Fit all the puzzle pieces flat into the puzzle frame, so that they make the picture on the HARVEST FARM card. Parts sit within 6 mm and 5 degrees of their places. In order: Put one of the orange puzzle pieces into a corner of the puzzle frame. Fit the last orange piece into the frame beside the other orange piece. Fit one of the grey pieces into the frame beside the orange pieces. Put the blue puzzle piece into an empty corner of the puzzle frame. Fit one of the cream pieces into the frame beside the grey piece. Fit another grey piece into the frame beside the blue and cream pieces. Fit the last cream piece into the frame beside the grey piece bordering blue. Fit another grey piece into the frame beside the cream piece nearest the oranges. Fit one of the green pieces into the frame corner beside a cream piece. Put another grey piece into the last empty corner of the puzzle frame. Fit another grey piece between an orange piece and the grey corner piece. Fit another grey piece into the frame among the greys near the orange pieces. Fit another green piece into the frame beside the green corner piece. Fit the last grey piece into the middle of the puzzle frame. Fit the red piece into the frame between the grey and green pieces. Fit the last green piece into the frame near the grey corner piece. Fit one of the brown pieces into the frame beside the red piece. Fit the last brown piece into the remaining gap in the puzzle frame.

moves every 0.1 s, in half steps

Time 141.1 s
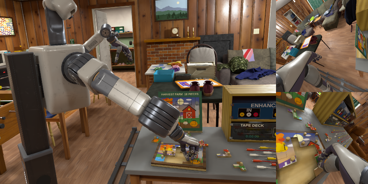C514 R556641487506600498592495540002t515538625i524553626m506557625r490542558l478542552e517557404 L475538629500600500419500441096t515512623i521394624m504394625r487393622l472396602e387535629

hold
R503504497
hold
hold
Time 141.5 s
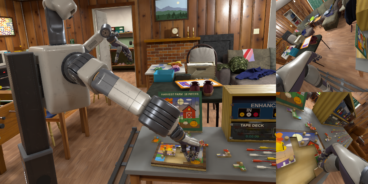C514 R556641487506600498592495540002t515538625i524553626m506557626r490542558l478542552e517556404 L475538629500600500419500441096t515512623i521394624m504394625r487393622l472396602e387535629

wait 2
R500502500t500506498i499497499m500496498
Rt500502499i500499499m500499499
R500504500t500499500i500501500m500501500
R500502500t500497500i500503500m500503500
R500498500t500495500i500505500m500505500
R503492500t500493500i501510501m500507500r500500502l500499502
R508478501500496500500i500508500l501497503
